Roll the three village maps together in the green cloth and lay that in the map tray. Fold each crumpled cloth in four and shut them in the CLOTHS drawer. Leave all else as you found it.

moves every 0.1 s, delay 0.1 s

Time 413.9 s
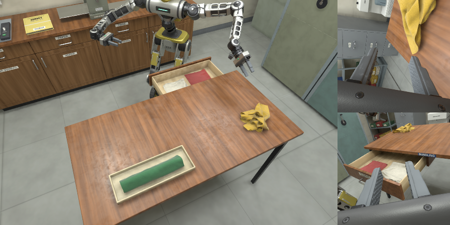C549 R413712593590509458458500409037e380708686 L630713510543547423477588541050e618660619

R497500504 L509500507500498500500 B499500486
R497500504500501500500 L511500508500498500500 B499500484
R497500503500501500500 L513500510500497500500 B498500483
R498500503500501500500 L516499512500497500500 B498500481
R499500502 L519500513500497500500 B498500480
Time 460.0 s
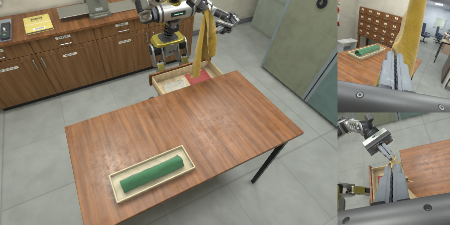C549 R553628545569564533543500410002e466632561 L576670561440491420420500560001e632704666

hold
hold
L501500501500500500505
L504500505
L508501510500500500505
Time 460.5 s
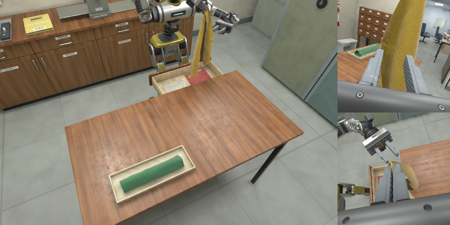C549 R553628545569564533543500410002e466632561 L576670561440491420420500560032e632704666

R500499501 L511502514
L512503518
L511509519499500501500
L508518518497500502500
L506530517496500503500
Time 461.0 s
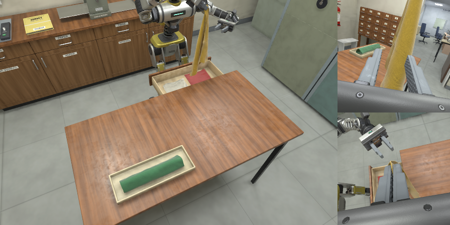C549 R553628545569564533543500410002e466632561 L582673569440491420420500560037e630706677

L506539518495500504500
L506544518494500504500
L505545517494500504500
L503539514495500504500
L502531510496500503500
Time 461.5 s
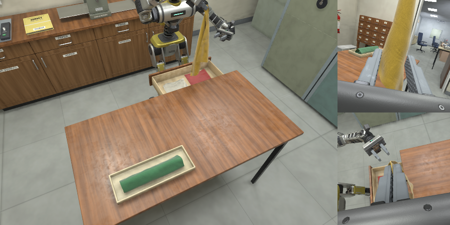C549 R553628545569564533543500410002e466632561 L585693579441479422420500560037e612728690

L501518505497500502500
hold
hold
hold
hold
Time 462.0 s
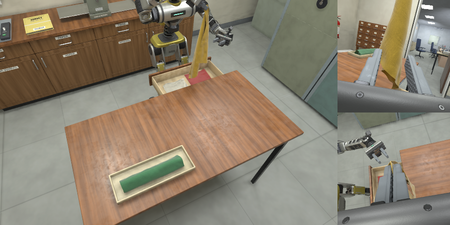C549 R553628545569564533543500410002e466632561 L586701582442474423420500560037e602734692

hold
hold
hold
hold
hold
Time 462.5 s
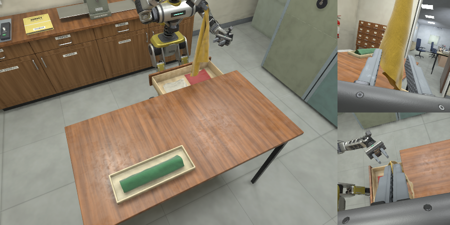C549 R553628545569564533543500410002e466632561 L586701582442474423420500560037e603734692

hold
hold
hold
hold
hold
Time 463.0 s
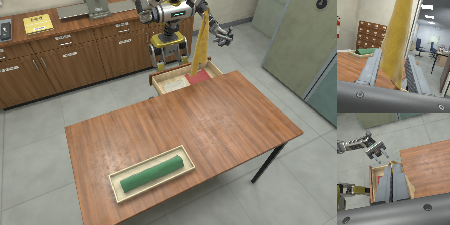C549 R553628545569564533543500410002e466632561 L586701582442474423420500560037e603734692

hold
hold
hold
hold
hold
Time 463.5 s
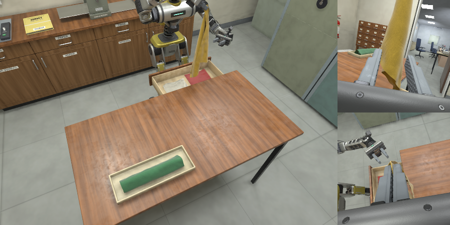C549 R553628545569564533543500410002e466632561 L586701582442474423420500560037e603734692

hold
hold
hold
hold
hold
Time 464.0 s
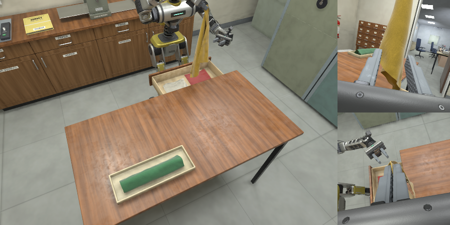C549 R553628545569564533543500410002e466632561 L586701582442474423420500560037e603734692

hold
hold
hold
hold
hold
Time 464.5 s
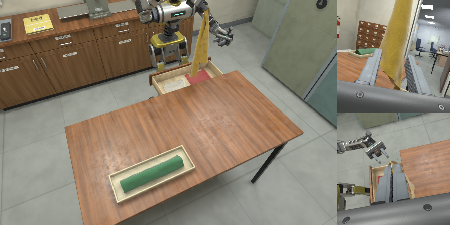C549 R553628545569564533543500410002e466632561 L586701582442474423420500560037e603734692

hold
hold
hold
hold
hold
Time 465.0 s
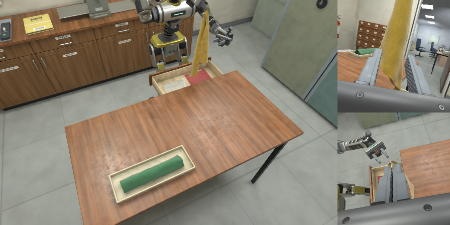C549 R553628545569564533543500410002e466632561 L586701582442474423420500560037e603734692

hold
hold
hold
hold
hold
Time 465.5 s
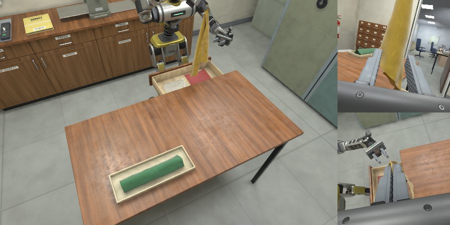C549 R553628545569564533543500410002e466632561 L586701582442474423420500560037e603734692

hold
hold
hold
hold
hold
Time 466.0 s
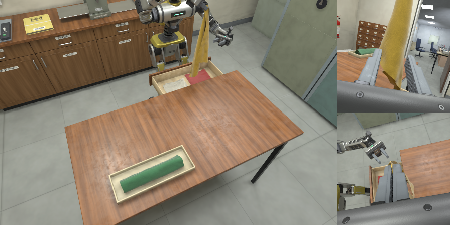C549 R553628545569564533543500410002e466632561 L586701582442474423420500560037e603734692

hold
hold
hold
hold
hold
Le511491504
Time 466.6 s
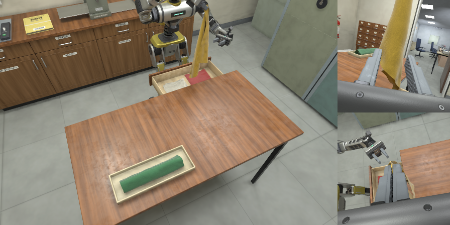C549 R553628545569564533543500410002e466632561 L586701582442474423420500560037e603734692

Le518484506
Le518483506
Le515485504
Re502504497
Re504508494
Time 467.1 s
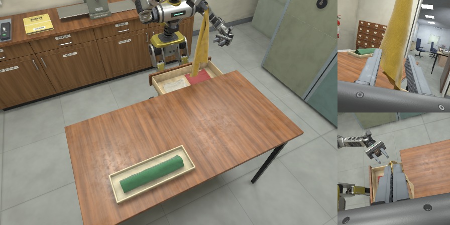C549 R553628545569564533543500410002e466632561 L586701582442474423420500560037e610727695

Re505510493
Re506510493
Re506511494
Re507510494
R501500500500503500500 L498501499
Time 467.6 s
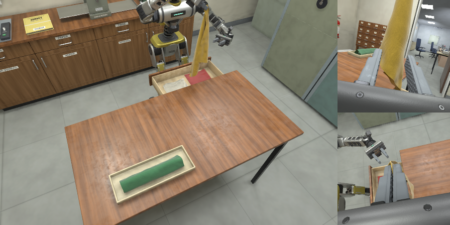C549 R553628545569564533543500410002e468637558 L586701582442474423420500560037e610727695

R502500499500506500500 L496502499500499500500
R501500499500509500500 L494503500499498500500
R502500499500511500500 L493504501499498500500
R502499499500512500500 L493504500499497501500
R502499499500513500500 L492504500499497501500
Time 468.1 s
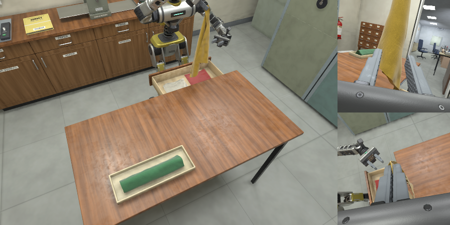C549 R554628544573565522529500404002e465639557 L583703581444473421418501558037e608728696

R502500498500515500500 L491505500499497500500
R502500498500515500500 L491505500499497500500
R502499498500516499500 L491506500499497501500
R503499498500517499500 L491506500499497501500
R502499498500517500500 L490506500499497501500
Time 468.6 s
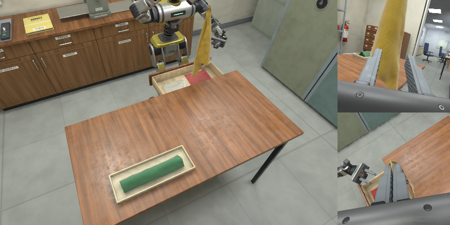C549 R555628544577564500500500400002e459637558 L578706581450470419415500552037e602732697

R502499499500517500500 L490506500499497500500
R502500499500517500500 L491506499498496500500
R501500498500517500500 L491506499498496501500
R501499498500517500500 L491506498499497501500
R501499499500517500500 L491505498499497500500
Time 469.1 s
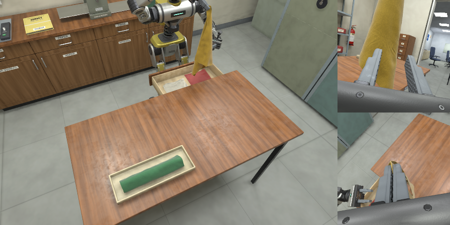C549 R556627543573564476468500405002e456631562 L573709581456467416412501547037e594736698

R502500499500517500500 L492506498499497500500
R501500498500516500500 L492506497499497501500
R501500499500516501500 L493506496499497501500
R501499499500516501500 L493506495499497500500
R502499499500516500500 L494506495499497500500
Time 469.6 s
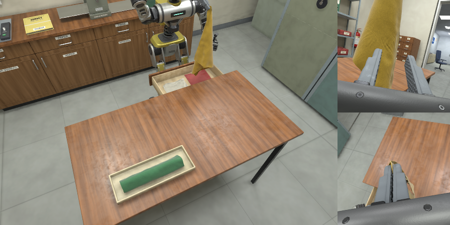C549 R557627542561565454440500420002e458624568 L568712579461465415409501541037e586740698

R501500498500517500500 L494506495499496501500
R502500498499518500500 L493506494499496501500
R502499498499518500500 L493506494499497501500
R502499498500518500500 L493506494498497501500
R502499498500518500500 L493507493498496500500
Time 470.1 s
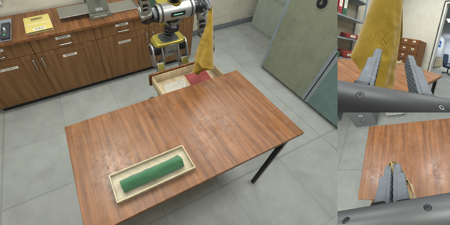C549 R558627541543564437417500444002e466618575 L565716576467463413406500535037e577744696

R503499498500518500500 L493506493499496500500
R503500498500518500500 L493506494499497501500
R503500498500517500500 L494506494499497501500
R502499499499516500500 L494506494499497500500
R502499499499515500500 L494505494499497500500
